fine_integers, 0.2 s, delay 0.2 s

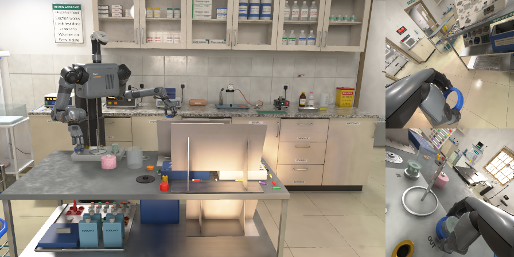R 437 -380 72, 0 0 -100, 95 -33 0, 50, tips 17 12 123, 26 78 125, 6 78 124, -14 43 56. L 241 545 113, -1 0 -100, -99 -16 1, 50, tips 17 -13 123, 27 -80 125, 6 -79 124, -14 -43 56. Base. Camera 2199 -1277 656, -66 71 -24, 73 68 2
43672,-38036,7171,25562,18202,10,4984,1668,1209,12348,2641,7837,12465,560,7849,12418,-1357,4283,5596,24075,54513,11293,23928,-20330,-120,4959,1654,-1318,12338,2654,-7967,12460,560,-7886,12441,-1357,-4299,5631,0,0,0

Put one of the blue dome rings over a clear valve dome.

43684,-38064,6755,25556,18199,32,3530,1754,2905,12152,2541,7033,12366,560,7023,12233,-1346,4287,5588,24071,54518,11293,23927,-20330,-119,3463,1772,-3001,12127,2752,-7161,12384,460,-7066,12308,-1347,-4303,5624,3,0,-1
